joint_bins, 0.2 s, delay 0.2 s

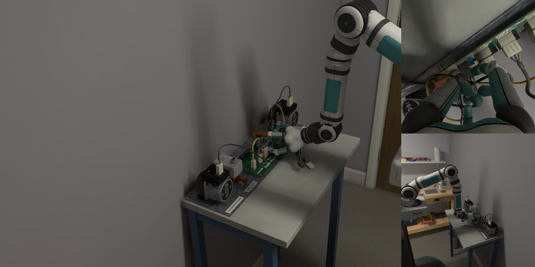R joints 13 58 119 -15 -58 0, 648 -77 42, 87 2 -49, 49 2 87, 39, tips 0 28 99, 16 1 142, 16 22 108, -16 22 108, -17 -3 143. Torso joints 806. Base. Camera -16 1241 1010, 52 -68 -52, -82 -56 -9

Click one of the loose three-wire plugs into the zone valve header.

128 126 129 127 129 128 63 128 128 128 128 128 128 128 128 128 128 128 128 128 128 128 128 128 128 128
